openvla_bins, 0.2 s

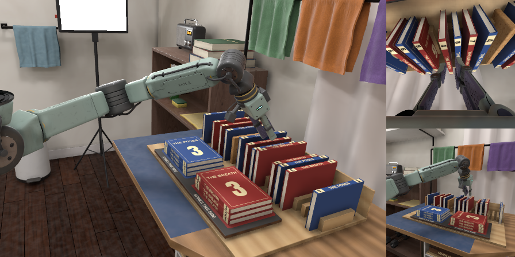R 222 12 941, 51 69 52, -32 -40 86, 19. Base. Camera 526, 5 -93 -36

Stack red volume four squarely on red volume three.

136 131 127 123 112 123 40 128 128 128
